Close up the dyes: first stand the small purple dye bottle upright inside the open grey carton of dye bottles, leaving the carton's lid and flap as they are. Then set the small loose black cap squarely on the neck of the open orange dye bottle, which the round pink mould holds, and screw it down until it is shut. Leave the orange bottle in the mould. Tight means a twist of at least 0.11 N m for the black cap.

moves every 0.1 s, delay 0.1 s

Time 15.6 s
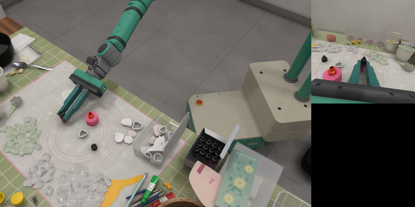C552 R417693381448529420416500554018e497648522

hold
hold
hold
hold
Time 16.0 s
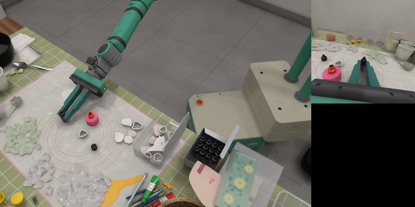C552 R417693382448529420416500555018e497648522

hold
R500500497
hold
hold
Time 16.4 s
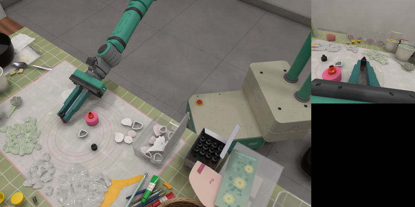C552 R417693381448529420416500554018e497648522

R500500501
hold
R500500501500500500527
hold
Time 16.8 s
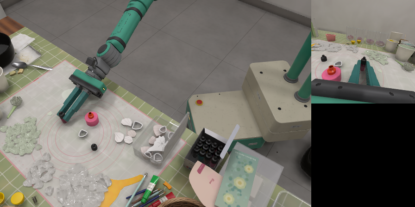C552 R417693381448529420416500554018e497648522

R500501500
hold
R499500501
hold
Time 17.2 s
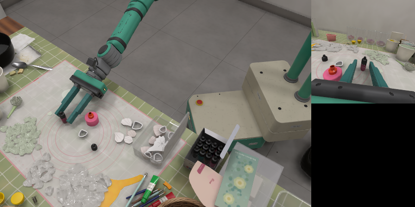C552 R418693381448529420416500554045e497648522

R499498501501500499500
R501493501503502498500
R503488502504504496500
R505482502506506494500
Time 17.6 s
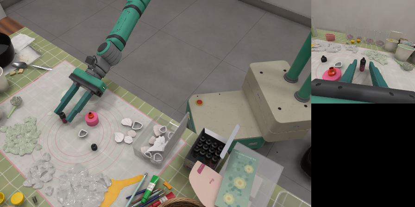C552 R418691382447532422417500556045e495645523

R505478503508508493500
R506476504509509492500
R505477505509509493500
R504479504508508494500
